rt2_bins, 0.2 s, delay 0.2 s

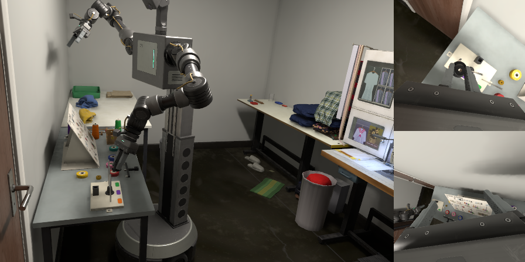R 425 -320 631, 62 29 -73, 12 -95 -28, 110. L 483 402 183, 45 3 -89, 7 -100 0, 24. Base. Camera 976 1501 750, -61 -73 -31, -78 62 9

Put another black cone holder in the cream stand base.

0 128 128 128 128 128 128 0 139 128 124 128 128 128 221 128 128 128
